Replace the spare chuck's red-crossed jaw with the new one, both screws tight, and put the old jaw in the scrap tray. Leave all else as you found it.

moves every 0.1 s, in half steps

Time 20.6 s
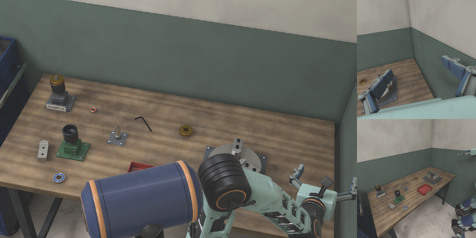C546 R617802488544530585590485459138e530715413

hold
B501501499
B503504497
B506509494
B508514491
B511517488
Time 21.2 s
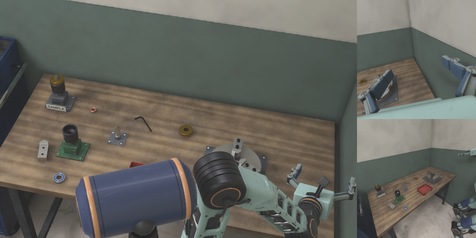C546 R615802488545530584589485458138e527715414

B514521486
B516525484
B518528481
B521531479
B522533477
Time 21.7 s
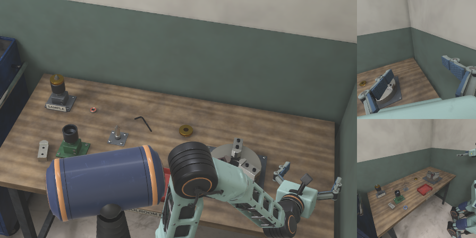C546 R605802489550529581586485452138e513715421

B523535476
B524535475
B525537475
B525537475
B525537475
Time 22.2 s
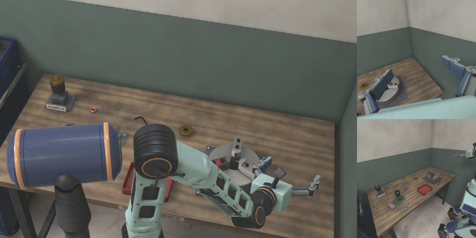C546 R591802492558529576582485444138e493715433

B524536475
B524536475
B522534477
B521531479
B519529480
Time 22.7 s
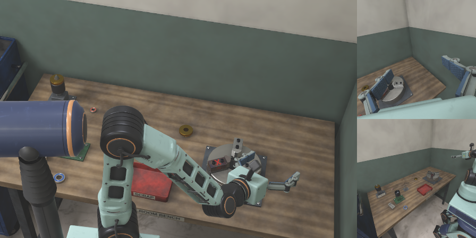C546 R579802495564529571576485437138e476715446

B517526482
B515522485
B513519487
B510515489
B507511492
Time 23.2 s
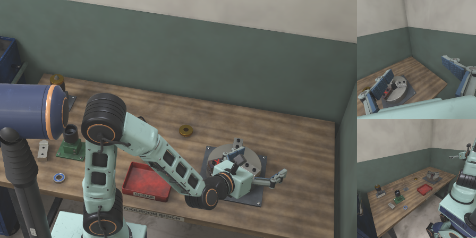C546 R571802499568530567572485433138e465715455

B504507496
hold
hold
hold
hold
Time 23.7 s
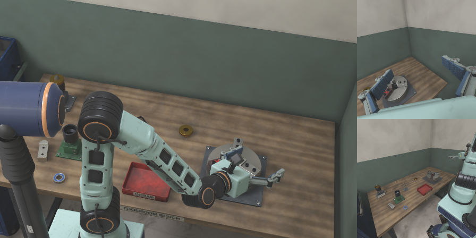C546 R570802499569530566572485432138e464715456

hold
R491504514496496504460
R478510533492492510460
R463518558488486516460
R451528580482480522460
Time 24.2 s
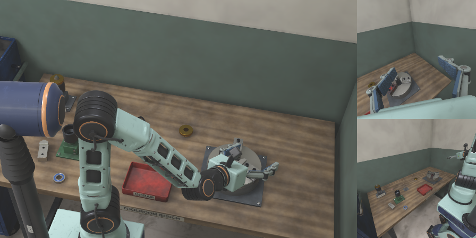C546 R566804506562538569577486438116e460715456

R441534593479474527460
R437534595477472529460
R434536594477470529460
R436538593479470530460
R434542594479468530467
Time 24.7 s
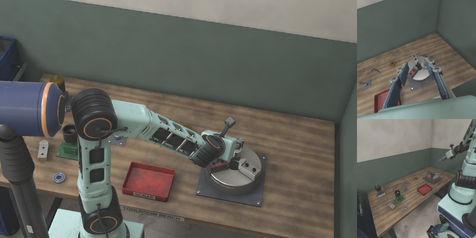C546 R548813531531564570592498462044e461715458

R434542594479468530500
R433542590482470525500
R433544590484472518500
R433546590486476505500
R435546589489480494500
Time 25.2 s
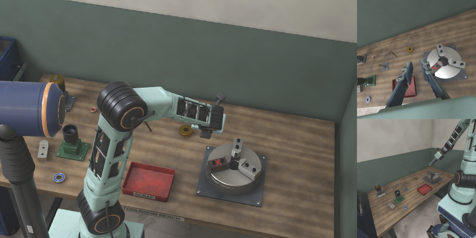C546 R530825556500579561599510487026e475717468

R433546587492482488500
R436546585495482486500
R436548585495484486500
R436550585495484486500
R435552583495482486500
